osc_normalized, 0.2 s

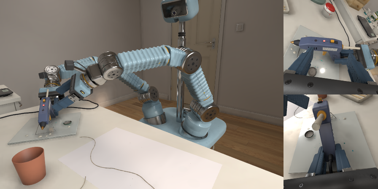R 706 -148 782, 39 73 -56, 88 -47 0, 25. L 700 -51 859, 57 -66 -49, -50 -75 43, 78. Camera 912 575 1033, -68 -68 -28, -70 72 -4

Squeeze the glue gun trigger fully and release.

[0.003, 0.002, -0.003, 0.000, 0.000, 0.000, 0.99, -0.016, -0.059, -0.123, -0.126, 0.102, -0.037, -0.67]
